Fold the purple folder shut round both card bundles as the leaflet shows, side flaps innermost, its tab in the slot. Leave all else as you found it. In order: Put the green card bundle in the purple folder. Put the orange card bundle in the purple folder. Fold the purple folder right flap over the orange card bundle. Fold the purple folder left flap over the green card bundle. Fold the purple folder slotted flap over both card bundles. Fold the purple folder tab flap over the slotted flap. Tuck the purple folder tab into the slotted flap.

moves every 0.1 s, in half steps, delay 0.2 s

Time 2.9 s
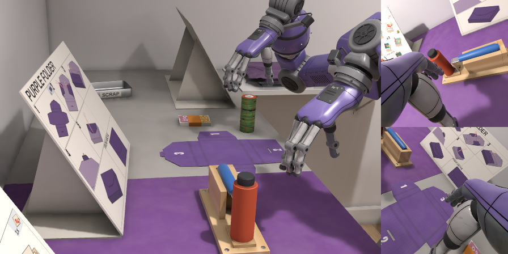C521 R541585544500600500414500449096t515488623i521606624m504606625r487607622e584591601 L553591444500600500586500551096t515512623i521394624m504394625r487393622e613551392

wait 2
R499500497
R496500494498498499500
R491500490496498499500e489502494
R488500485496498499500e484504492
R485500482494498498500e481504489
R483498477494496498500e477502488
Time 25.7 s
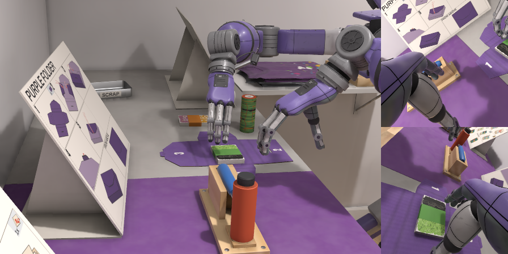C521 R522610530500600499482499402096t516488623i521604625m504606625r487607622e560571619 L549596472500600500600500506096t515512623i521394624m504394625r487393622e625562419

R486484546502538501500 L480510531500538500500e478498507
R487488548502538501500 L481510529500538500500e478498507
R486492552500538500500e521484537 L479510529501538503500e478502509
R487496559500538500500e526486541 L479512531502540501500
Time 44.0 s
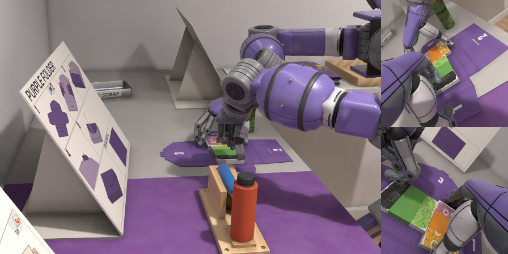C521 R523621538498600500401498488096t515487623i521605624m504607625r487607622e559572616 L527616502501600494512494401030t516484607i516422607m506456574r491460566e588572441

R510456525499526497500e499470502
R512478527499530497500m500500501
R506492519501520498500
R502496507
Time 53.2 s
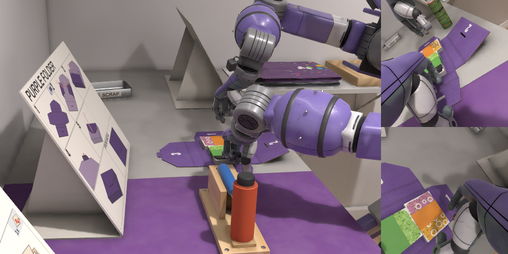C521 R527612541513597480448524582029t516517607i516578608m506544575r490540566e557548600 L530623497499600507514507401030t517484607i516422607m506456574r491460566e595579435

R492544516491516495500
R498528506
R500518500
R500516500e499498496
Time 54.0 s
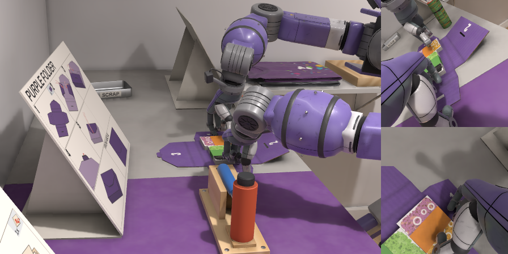C521 R523623545513594469464534587028t516517607i516576606m506544575r490540566e556556605 L530623497499600506514506401030t517484607i516422607m506456574r491460566e595579435

Ri500503502
hold
L500504500
Ri499504503 L497514501
L497516503502500501500
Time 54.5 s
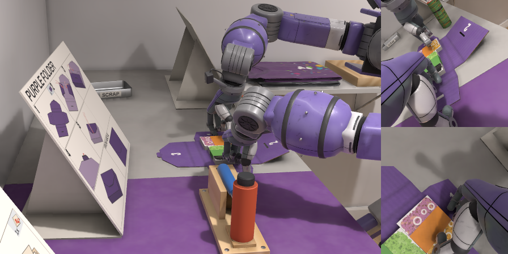C521 R523623545513594469464533587028t516517607i516576606m506544575r490540566e556556605 L530624497499600506514506401030t517484607i516422607m506456574r491460566e595579435

L497510509
Ri499504503 L497506514t499500500
L498506516
L498502512508502501500
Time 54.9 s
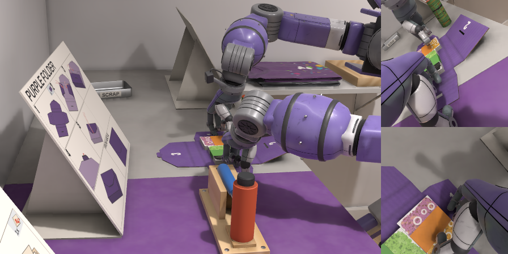C521 R523623545512594469464533587029t516517607i516577607m506544575r490540566e556556605 L530625497499600507514507401030t516484607i516422607m506456574r491460566e595580436

Ri499505502 L500494506523502502500
L499490502535500504500
L500486500540500506500
L498482499537500504500t500497499e520522490
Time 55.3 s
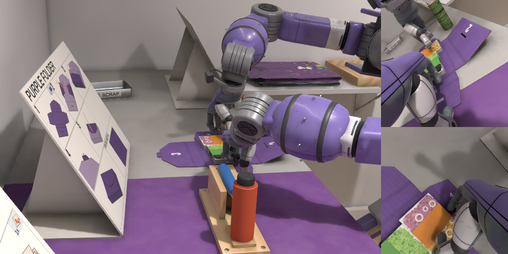C521 R523623545512594469464533587029t516517607i516577608m506544575r490540566e556555605 L530624499498599513513514402032t516486607i516422607m506456574r491460566e595581436

L497480501531500502500e513514494
L498480506522500504500
L499480510
L498480512t499497499
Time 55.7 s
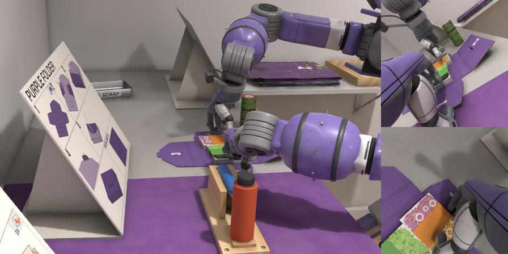C521 R523623545512594469464533587029t516517607i516578607m506544575r490540566e556556605 L530621499495593537513538408031t517485608i516422607m506456574r491460566e600586434

L497482514
L497484516
Ri500502502 L497484520
L498488512494502498500t498499499
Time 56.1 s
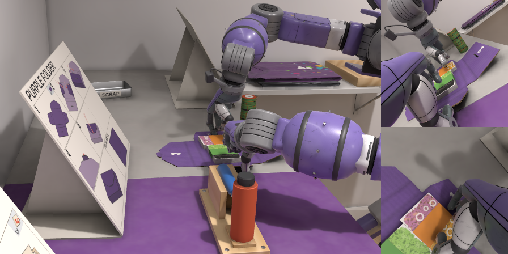C521 R523623545512594469464533587030t516517607i516579607m506544575r490540566e556556605 L529616501494591541512542410029t516484607i516422607m506456574r491460566e600586433

L500492494478502496500
L500498481466500494500
L501502479462500495500
L497508484463500496500t500501500e480462508
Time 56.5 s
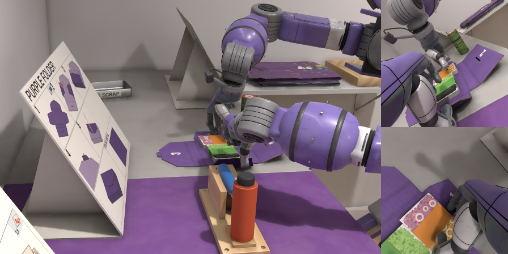C521 R523623545512594469464533587029t516517607i516578607m506544575r490540566e556556605 L529614502495593536512536407028t515482606i516422607m506456574r491460566e598583434

L491508490465500496500t501502501
L483506494466500494500
L482508498466500494500
L484506498473500497500
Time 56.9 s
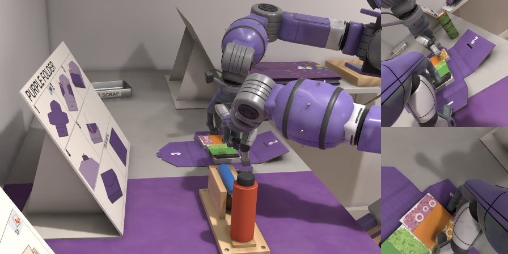C521 R523623545512594469464533587029t516517607i516578607m506544575r490540566e556556605 L529615498498599510513510401029t515483606i516422607m506456574r491460566e594576435

L492504499485500499500
hold
hold
hold
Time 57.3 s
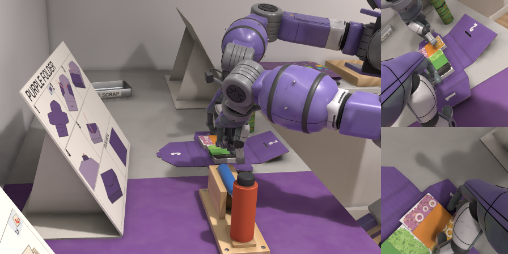C521 R523623545512594469464533587029t516517607i516578607m506544575r490540566e556556605 L526616496501600492513492401030t516484607i516422607m506456574r491460566e589572440

R503502499i500502503 L499502497500498500500t499506508i499494509
R503496499 L501504496t500510514i499488517
R501490504500498500500i499502502 L501504496t502510514i500493514
R499484515504498501500 Lt501507508i500498506
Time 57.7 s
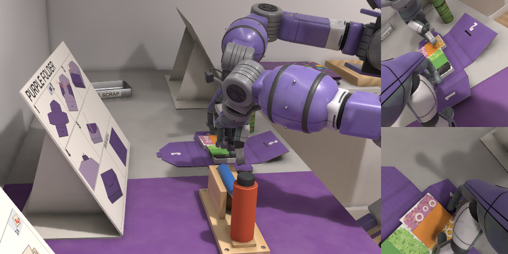C521 R523622545513594469464533587029t516517607i516579609m506544575r490540566e556555605 L526616496501600492514491401035t515487612i515417614m506456574r491460566e589572440

R495480532509500503500i500499498 Li500499502
R493482544513500505500
R494494547515500505500i501498498 Lt499500501
R495506538514498507500i500499499 L500502500
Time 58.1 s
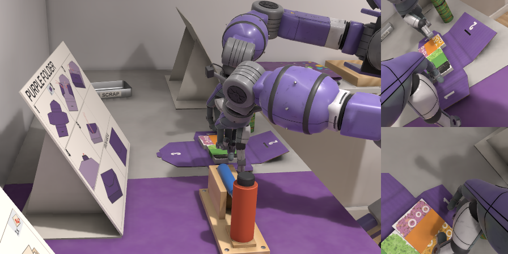C521 R523619550511596473463529588030t516517607i516579609m506544575r490540566e557554606 L526617496501600492514492401048t516496624i515410625m506456574r491460566e589572440

R496516535516498508500e501494503 L499512502t499500500
R496522530517500506500 L498522506
R498522518 L501522504
R500516506 L499512502
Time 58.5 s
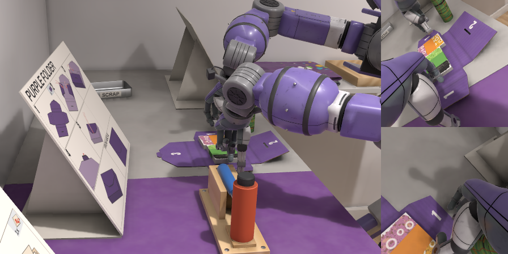C521 R522621558507599484461517591029t516517607i516578608m506544575r490540566e558552609 L526618496501600492514492401048t515496624i515410625m506456574r491460566e589572440

R501514503 L500508500
R500512500 L500512500
R498510499
R498504499
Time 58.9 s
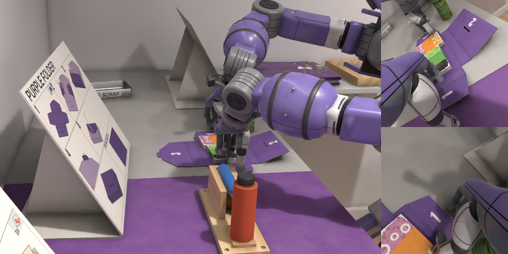C521 R522624560506599487462514591029t516517607i516578608m506544575r490540566e558553609 L526620497501600492514492401048t515496624i515410625m506456574r491460566e589574440

hold
hold
R500500494
R501500485
R502500484
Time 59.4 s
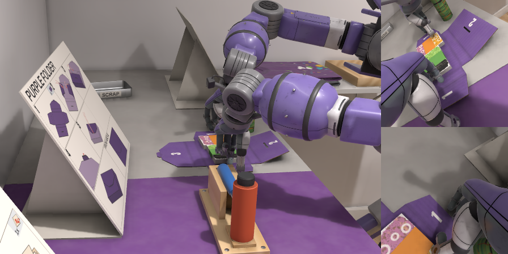C521 R521625560506599487462514591029t516517607i516578607m506544575r490540566e558554609 L526620497500600493514493401048t515496624i515411625m506456574r491460566e589574440

R500500487t500499500 Li500498500
R498494493491500497500
R499488497481500493500
R497484501475498491500
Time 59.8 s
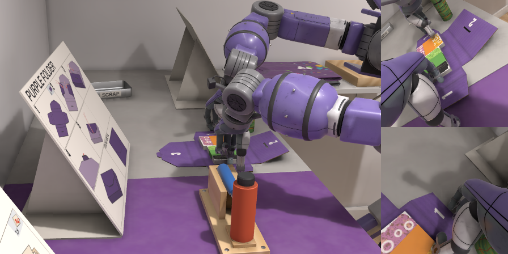C521 R522624557506599487462515591030t516516607i516580608m506544575r490540566e557554607 L526620497501600493514493401048t515496624i515411625m506456574r491460566e589574440

R497484501474498489500i501496499
R497480501474500489500i501495499
R498480499478500490500
R499480496484500492500i501494499 Li500497499
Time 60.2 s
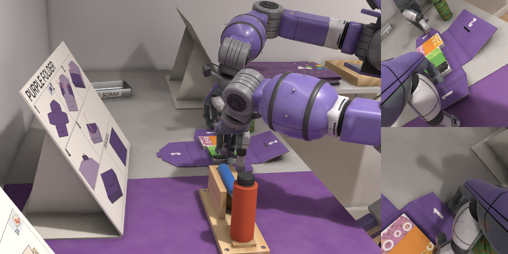C521 R522621557513595470463533587031t516516607i516581608m506544575r490540566e559555614 L526620497500600493514493401048t515496624i515411625m506456574r491460566e589574440

R499482491489500496500e504494508
R500484489492498497500i501494499e502490501
R500484487 Li500497500
R501484485
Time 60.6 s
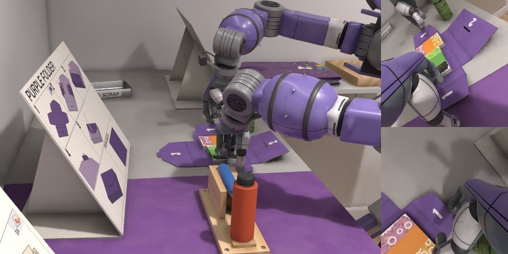C521 R522616556516590460465543583030t516516607i516578607m506544575r490540566e561554619 L526620497501600493514493401048t515496624i515411624m506456574r491460566e589574440

R503486486502500501500i500496500 Li500497501
R500492500511500504500i500497501
R499504515521500507500
R496520522528500512500i500500501
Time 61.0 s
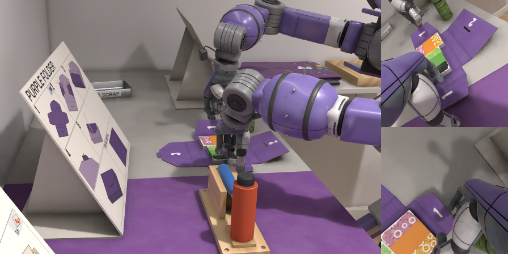C521 R522613554517590460464543583028t516516607i516575607m506544575r490540566e560552617 L526620497501600493514493401048t515496624i515411625m506456574r491460566e589574440

R496532522529500513500
R499538515528500512500i500502500
R500538506524500511500i500503500 Li500496500
R500524500515500505500
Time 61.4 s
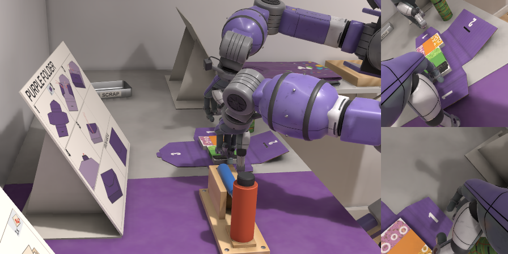C521 R521618559509597478462524589028t516516607i516575608m506544575r490540566e559552614 L526620497501600493514493401048t515496624i515410625m506456574r491460566e589574440

R498510499
Re501492498
hold
Li500496499
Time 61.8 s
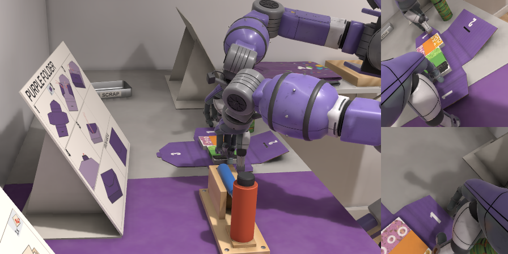C521 R521622560506599487461514591030t516516607i516578608m506544575r490540566e558553609 L526620497500600493514493401048t515496624i515410625m506456574r491460566e589574440

R500502500
R499510497
R499520496
R500516489
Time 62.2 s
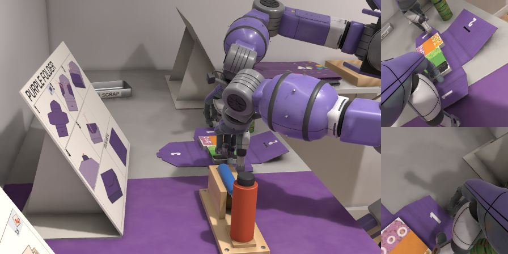C521 R521622560506599487461514591030t516516607i516578608m506544575r490540566e558552609 L526620497501600493514493401048t515496624i515410625m506456574r491460566e589574440

R501506485498500499500
R499494491487500495500
R498488499472500488500
R498482506465500485500
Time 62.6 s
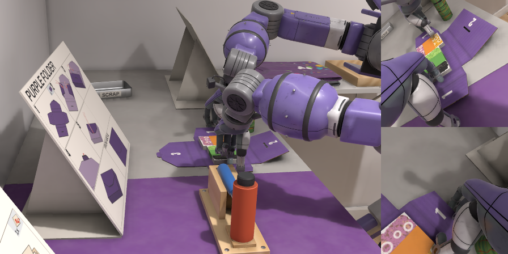C521 R521624557506599486461516591030t516516607i516578608m506544575r490540566e557554607 L526620496501600493514493401048t515496624i515410625m506456574r491460566e589574440

R498482506467500486500 Li500497500
R497480501476500489500
R497476497485500495500
R498472493492500497500
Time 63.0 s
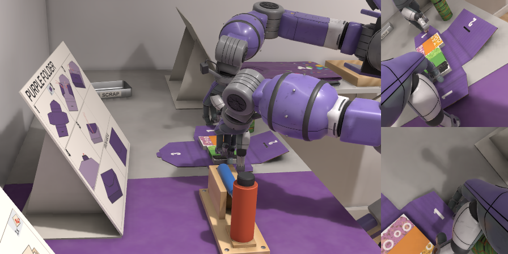C521 R521621557515592464464539585030t516516607i516578608m506544575r490540566e560555617 L526620497500600493514493401048t515496624i515410625m506456574r491460566e589574440

R501472490i500500499e500482494
R501474485
R502474482
R502476477
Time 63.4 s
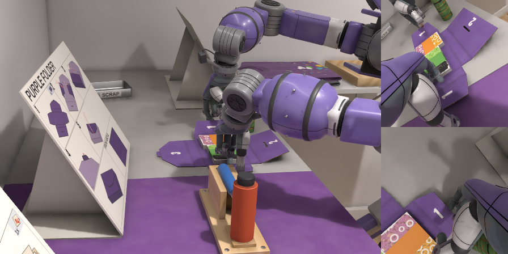C521 R522615556517590460465544583030t516516607i516578608m506544575r490540566e561554619 L526620497501600493514493401048t515496624i515410625m506456574r491460566e589574440

R503480473
R504486472
R504488472i500498500
R506496472500496500500
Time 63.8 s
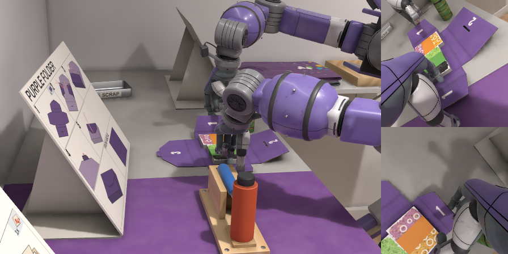C521 R522610551517590460465544583030t516516607i516579607m506544575r490540566e560551615 L526620497501600493514493401048t515496624i515410625m506456574r491460566e589574440

R507506473500490500500i499498500 Li500497501
R509512475500484500500
R509512475500480500500
R506512477500476500500
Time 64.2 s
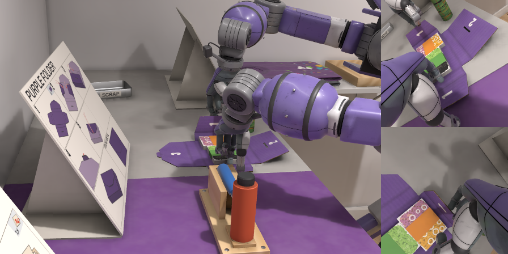C521 R524610545519590461461544581030t516516607i516577607m506544575r490540566e559551611 L526620497500600493514493401048t515496624i515410625m506456574r491460566e589574440

R505512479500474500500 Li500496499
R504512482500474500500e498500493
R503512484500472500500i499500501e499496491
R502512488500472500500e499500496
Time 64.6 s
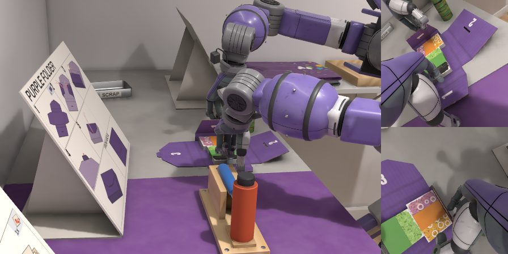C521 R526612541525590465448543573029t516516607i516577607m506544575r490540566e558552608 L526620497500600493514493401048t515496624i515410626m506456574r491460566e589574440

R501512490498472499500e499508502
R501514490498472499500
R503516491500472500500
R503518491500482500500i499500500 Li500496499
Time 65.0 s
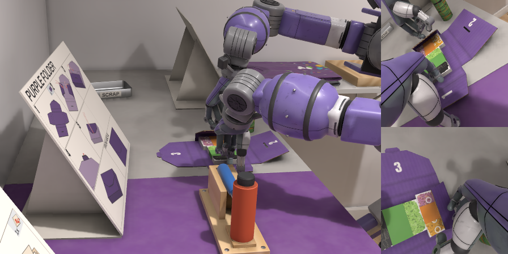C521 R527614539532590470434544561029t516516607i516577608m506544575r490540566e557552607 L526620496500600493514493401048t515496624i515410625m506456574r491460566e590574440

R500518494
R499514497i500501499
hold
Ri499502500
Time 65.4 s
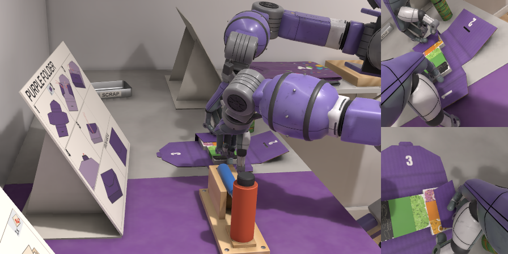C521 R527617537534590474428543554029t516516607i516577608m506544575r490540566e557554606 L526620496500600493514493401048t515496624i515410625m506456574r491460566e590574440

hold
L499508502t500499499i500501496
L499498502t500495494i500509488
Ri499503502 L502486501t501489485i501512484
L514490496506500502500t502488491i501506498
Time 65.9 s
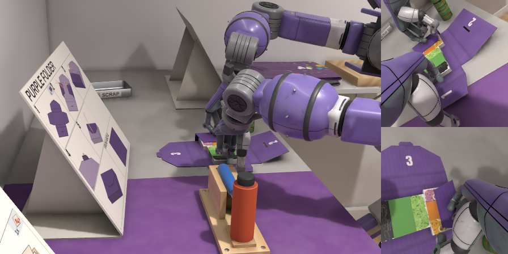C521 R527617537534591474427542554029t516516607i516576607m506544575r490540566e557554606 L526621496501600493514493401046t515495623i515412622m506456574r491460566e590574440

L525506494515500501500t500487496i501510499m500500497r500500498
Ri499504501 L520516497518500502500t499500495i500501495m500501500r500500501
L506516500518500502500t499500500i500503498m500501500r499500500
L499516502516500502500t501490497i502510497m500500498r499499498
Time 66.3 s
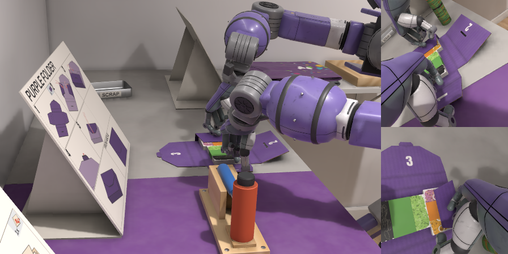C521 R527617537534591474427542554029t516516607i516577608m506544575r490540566e557554606 L530620496500600499514499401024t516480613i516426613m506456573r491460565e592575437

L497518503515500501500t500502497i500498498m500500501r500500501
L496520505506500500500t501497497i501503495m500499500r501500500e503506499
Ri499504501 L497520509496500499500t500508497i499492498m500500502r500500502
L497512516r500500501
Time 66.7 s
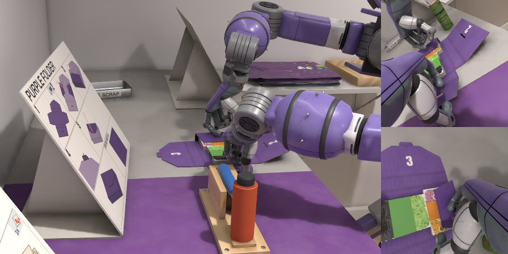C521 R527617537534591474427542554029t516516607i516577608m506544575r490540566e557554606 L530623497499600510514510401021t516478609i517428608m506457573r490460565e596579435

L498504518500500500500
L497498514512500502500i499495501
L498494506525500502500
L499488497534500506500i500497501
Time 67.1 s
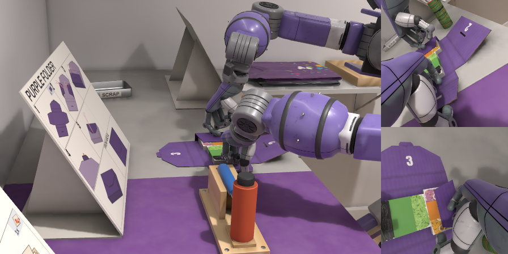C521 R527617537533591474427542554030t516516607i516578608m506544575r490540566e557554606 L530625500499600509514509401028t516484607i516425607m506457574r490460566e594579436

Ri499503500 L499484496537500504500i500499500
L499480496534500506500i500501500
L496476499530498504500i500501500
L490474503518500502500
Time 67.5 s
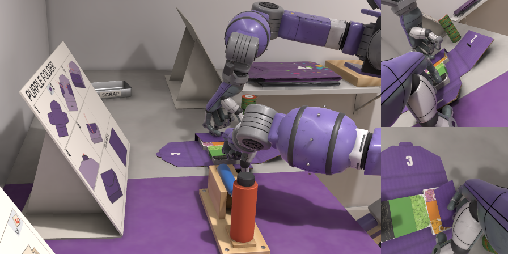C521 R527617537533591474427542554030t516516607i516578608m506544575r490540566e557554606 L529622501496595532513532406030t516484607i516421608m506457574r490460566e598584434

L482474509506500500500
Ri499503501 L474472514
L471472515e473482516
L470472519
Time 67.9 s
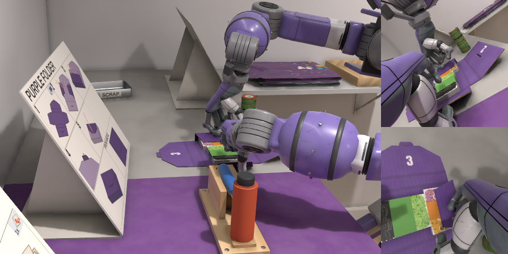C521 R527617537534591474427542554030t516516607i516578607m506544575r490540566e557554606 L527616502494591542513542410030t516484607i516422608m506457574r490460566e599587435

L475478523
L482482526
L490488528
L494496530502500501500
